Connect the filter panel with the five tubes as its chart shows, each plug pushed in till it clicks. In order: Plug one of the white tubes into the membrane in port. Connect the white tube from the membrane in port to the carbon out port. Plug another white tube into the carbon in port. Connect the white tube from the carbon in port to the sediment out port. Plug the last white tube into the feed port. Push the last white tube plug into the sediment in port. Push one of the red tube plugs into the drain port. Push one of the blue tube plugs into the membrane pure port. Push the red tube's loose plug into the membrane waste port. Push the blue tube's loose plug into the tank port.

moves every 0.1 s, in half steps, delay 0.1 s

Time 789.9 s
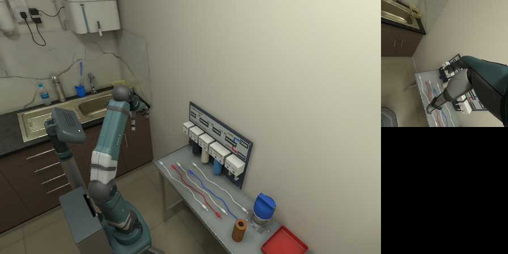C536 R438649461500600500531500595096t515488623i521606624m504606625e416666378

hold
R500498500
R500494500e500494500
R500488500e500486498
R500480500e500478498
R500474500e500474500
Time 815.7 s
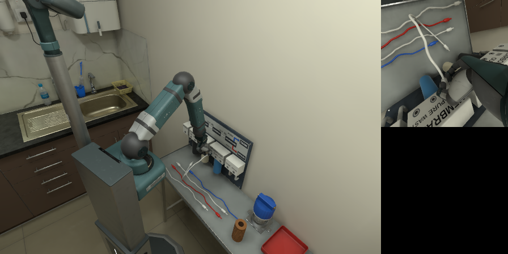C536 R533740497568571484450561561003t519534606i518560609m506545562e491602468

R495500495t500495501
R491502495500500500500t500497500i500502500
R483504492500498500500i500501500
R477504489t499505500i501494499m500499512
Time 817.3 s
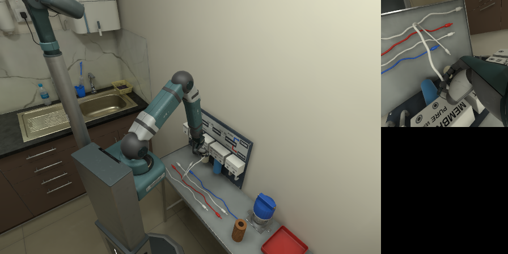C536 R529741495568572485449561560000t518537605i519552607m506543572e490601468

R519498512i506477481m500500497
R520498515t503524484m500500497
R522498515i505478483m500500497
R522500515500502500500m500500497
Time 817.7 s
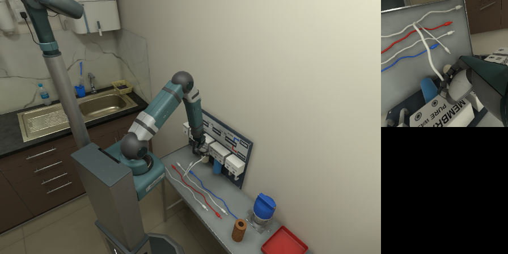C536 R530741496568572485449561560000t519539604i519551606m506543569e491602468

R524498517m500500497
R526498519m500500497
R526500519m500500497
Ri505478484
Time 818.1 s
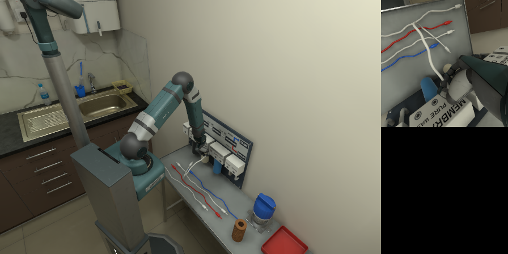C536 R531741496568572484449561561000t519539604i520551606m506543565e491602468

Rm500501498
R524498519
Rt502522486i505479485
R518498514t501515491i503486490m500500502
R511498509t499501499i500502499m500499504
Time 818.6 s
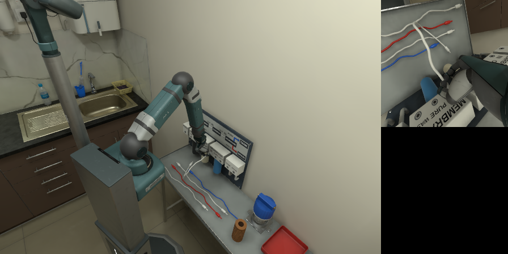C536 R531741496568572484449561561000t519539604i520551606m506544563e491602468

R507500507t498491504i498513502m500499509
R502496504500500500500t498489503i497515502m500499506
R485482506500496500500t497487503i497514502
R461468505500494500500t499494501i499506501m500500502
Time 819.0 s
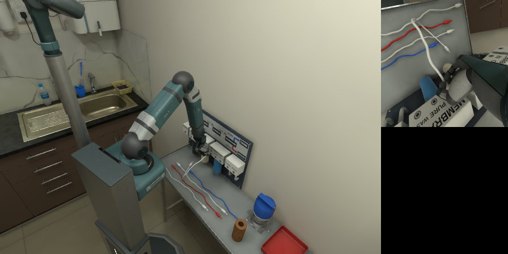C536 R531740497568571485449561561008t518531607i518564607m506543571e489600468

R440450513502492500500t500499500i500501500m500501504
R425444521504492500500i500498500
R415450534510496503500
R406456543514502504500
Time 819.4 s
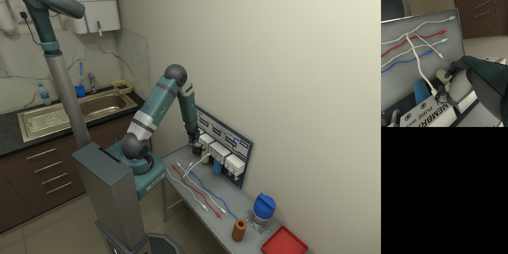C536 R517729501569572491446559560013t517527607i517567608m506544574e477589467

R402460547515502506500
R400462547515500506500
R398464546517498506500
R398464546521498507500
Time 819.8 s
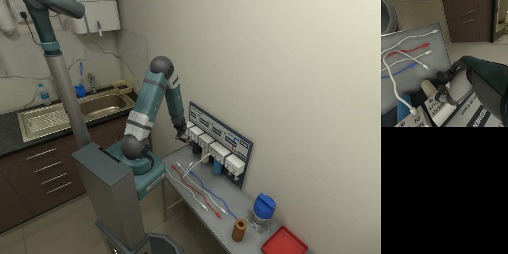C536 R493720512566575501444549567012t517528607i517566608m506544575e463582466

R398464546526498505500
R398464546532496506500
R400466545537496508500
R404468543539498511500
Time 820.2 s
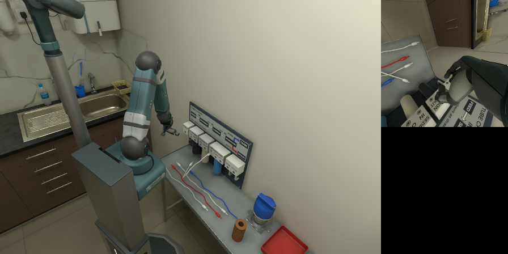C536 R474713521563576517441533574012t517528607i517566608m506544575e451578464

R419472535535498510500
R438480527529496509500
R464488516517498506500
hold
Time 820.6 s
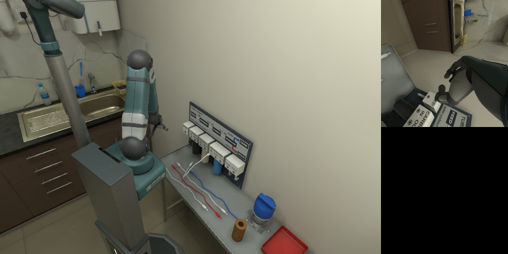C536 R459707528557574535438511578012t517528607i517566608m506544575e446578464

hold
hold
hold
B500500499
B500500496
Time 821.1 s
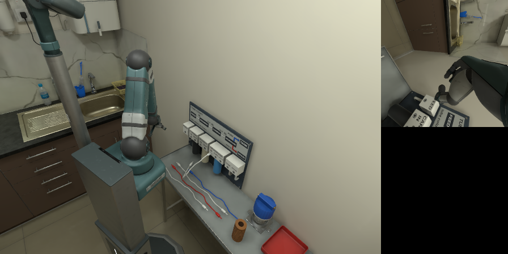C536 R458707528557574536438509578012t517528607i517566608m506544575e446578464

B500500489
B500500480
B500500472
R502500500 B500500465
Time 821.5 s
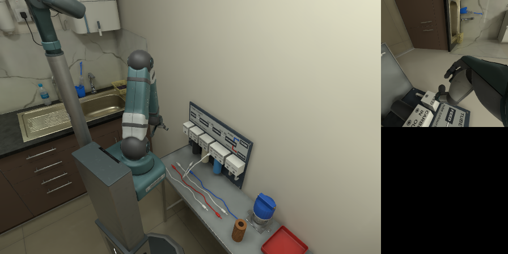C536 R465707527559574533442509581012t517528607i517566608m506544575e449578463

B500500458
B500500451
B500500445
R502500498 B500500439
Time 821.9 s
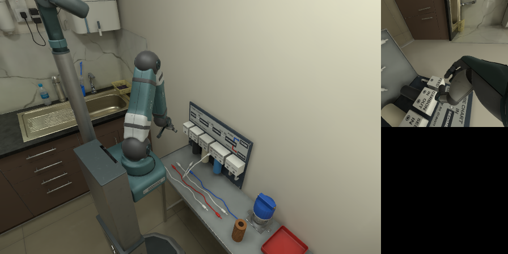C536 R482707521563574524455509589012t517528607i517566608m506544575e457578460

B500500434
B500500429
B500500426
B500500423
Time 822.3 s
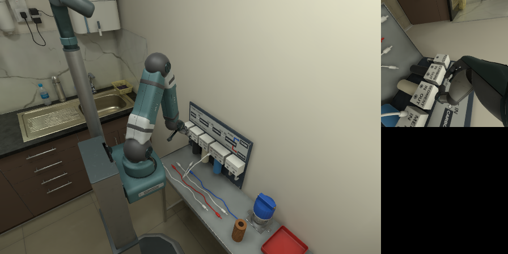C536 R506707507567574510475510596012t517528607i517566608m506544575e468578454

B500500421
B500500419
B499500418
B499500418
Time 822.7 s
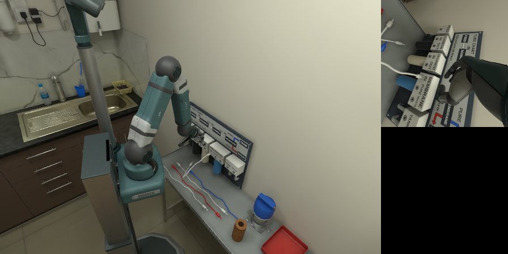C536 R528707486567574493499510600012t517528607i517566608m506544575e479578443

B500500419
B500500421
B500500424
B500500427
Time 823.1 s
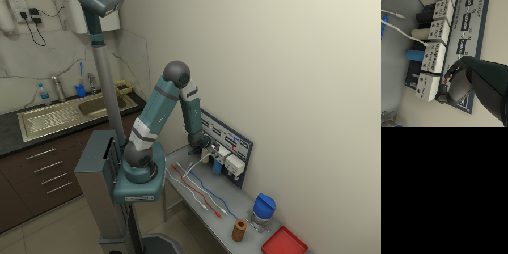C536 R544707460563574477523510597012t517528607i517566608m506544575e486578431

B500500430
B500500435
B500500441
B500500447
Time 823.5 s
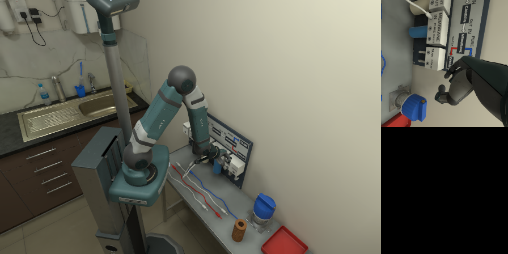C536 R553707436558574465542509590012t517528607i517566608m506544575e490578419

B500500453
R500500500 B500500460
B500500467
B500500474
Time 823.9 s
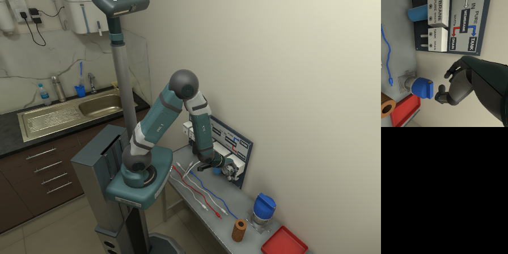C536 R556707421553574458554509584012t517528607i517566608m506544575e491578412

B500500482
R500500502 B500500491
B498500496
B491500492
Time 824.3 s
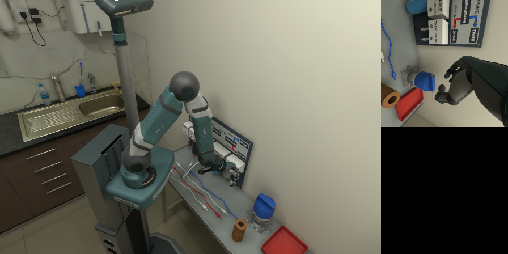C536 R556707417551574456556509582012t517528607i517566608m506544575e491578410

B481500482
B470501471
R494496499 B460501462
B452502455
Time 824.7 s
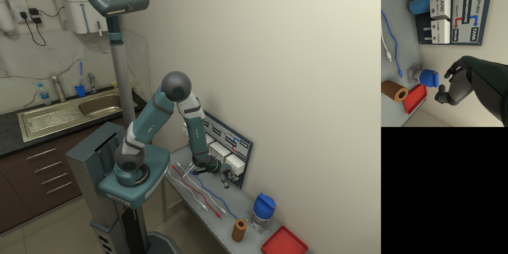C536 R545707412548574452563509577012t517528607i517566608m506544575e480578410

B445502448
R498500500 B440503443
B437504440
B434504438
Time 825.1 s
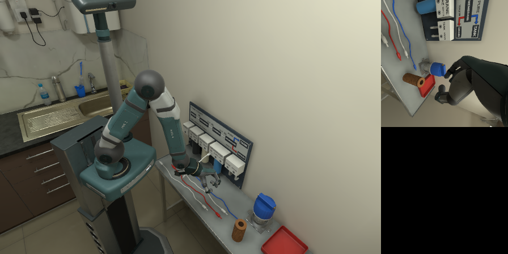C536 R521707403539574445575509565012t517528607i517566608m506544575e457578413

B434504440
B436504440
B439503443
B444503449
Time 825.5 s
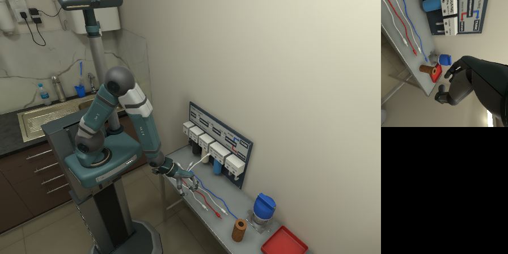C536 R493707400528574439586509550012t517528607i517566608m506544575e432578421

B450503454
B458502462
B468501472
B478501480
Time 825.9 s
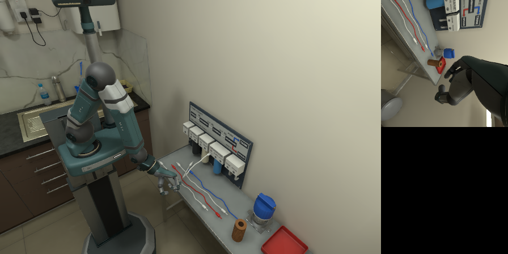C536 R475707401520574436591509539012t517528607i517566608m506544575e417578429

B488501488
R502502498
hold
R502500498
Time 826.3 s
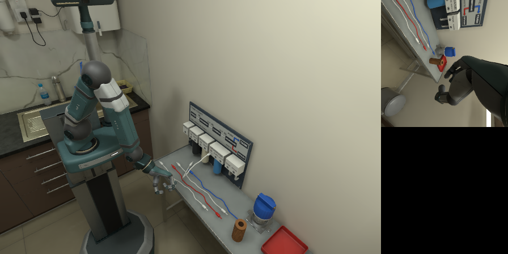C536 R472707401519574435592509538012t517528607i517566608m506544575e414578431

hold
hold
hold
hold
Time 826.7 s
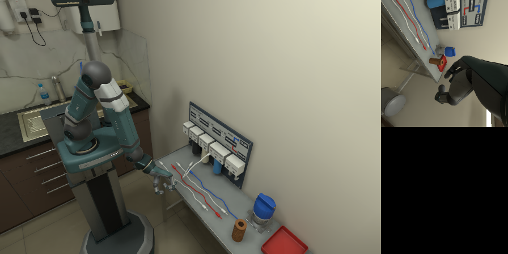C536 R472707401519574435592509538012t517528607i517566608m506544575e414578430

R510512519505500495500 B500500500
R519524543510498487500
R530536566514498482500
R538544585519496478500
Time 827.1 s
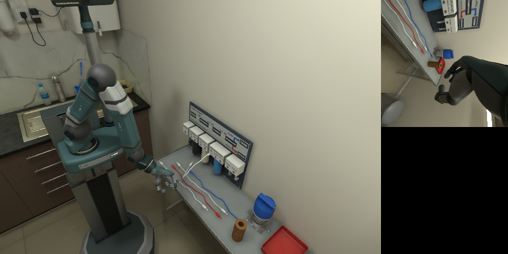C536 R478713412527577442592497539012t517528607i517566608m506544575e422583432

R539548597525496475500
R536550603529498473500
R534548605533498476500
R532546606537496476500
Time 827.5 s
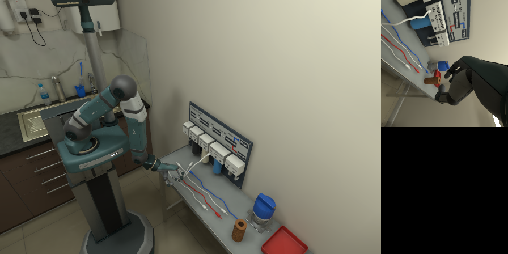C536 R486724434543581460589471536012t517528607i517566608m506544575e438597439

R527544612541498479500
R521542613547498481500
R515538613550498484500
R513538612554498488500
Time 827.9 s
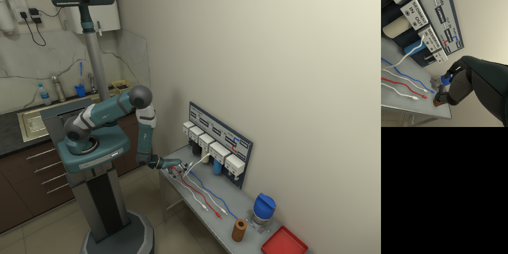C536 R490732455553584486584452525012t517528607i517566608m506544575e448613452

R513540612555498494500
R515546609554498502500
R518552605553500512500
R522556601552502520500
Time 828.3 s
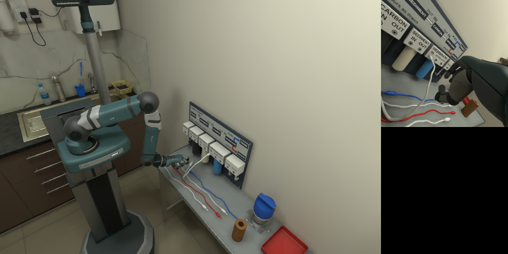C536 R494742480551583522585447504012t517528607i517566608m506544575e452626465

R525562596547504528500
R527566592542506535500
R532570588539510541500
R533574582535514544500
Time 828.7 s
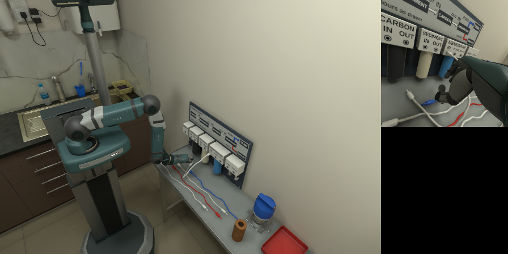C536 R499757501532582547595472485012t517528607i517566608m506544575e451635476

R529578576529516542500
R526576566522516537500
R519564545515512526500
R509546523508508515500
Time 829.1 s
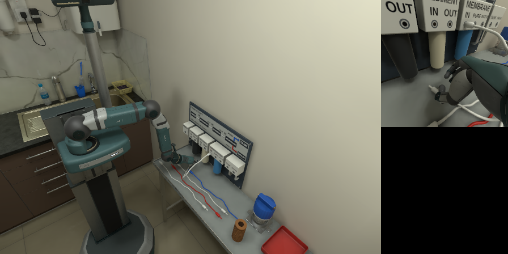C536 R504773517515579559596502472012t517528607i517566608m506544575e450647482

R503524508
R502508500500500502500
hold
R500498498
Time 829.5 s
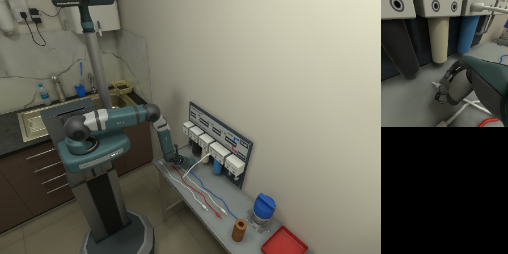C536 R505777518514579560596505471012t517528607i517566608m506544575e449650483

hold
hold
R500518502502502498500
R502536504504502498500t500504500i500495500
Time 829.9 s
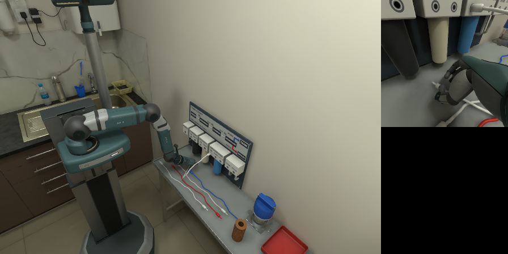C536 R505778518514578561595505471012t517528607i517566608m506544575e449652483

R502542504504502498500
R500538502i500495500
R498522498t500502500i500495500
R500506498t500502500i500495500
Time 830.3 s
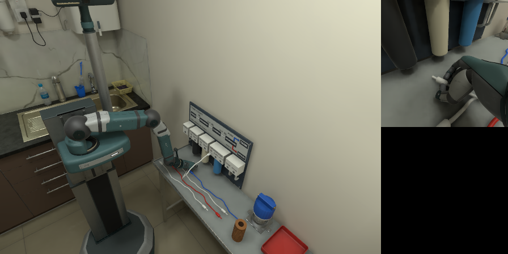C536 R505785519515577562595505470006t517532607i518561608m506544575e449660483

Rt500497500i501495500
Rt500500499i500498499m500500499
Rt501505497i501495497m500500497
R498502500t501511495i501492495
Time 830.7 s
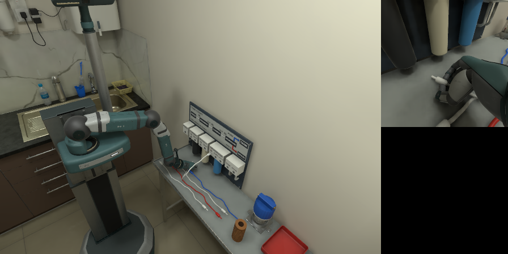C536 R505786518515577562595505470004t518532606i518558607m507544573e449660483

R498498500i502492495m500500497
R498480500t501511496i502490495m500500497
R500458500502502500500t501508497i502491496m500500497
R498432498505506507500t501505498i501494497m500500497
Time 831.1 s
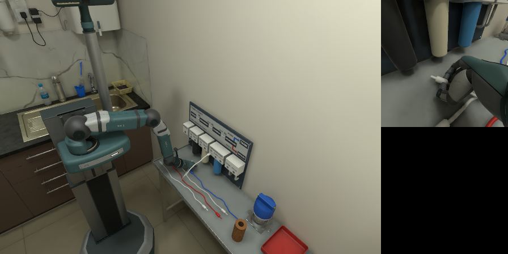C536 R505781518516577562595505470002t518534605i519558608m507544570e449656483

R493412495508512517500t501503499i501495497m500500497
R487402490513522528500t501504498i501494496m500500497
R483400490518530534500t500506498i501492496m500500497
R481396492518534536500t500507497i501491495m500500497
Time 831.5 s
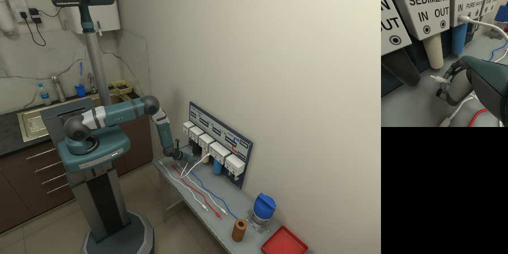C536 R503761516512573567586526456002t518534606i519558608m507544566e448632482

R478394495518536538500t500508497i501490495m500500497
R477394505516538538500t501509496i502489494
R480406518514536536500m500501498
R495454540509524527500
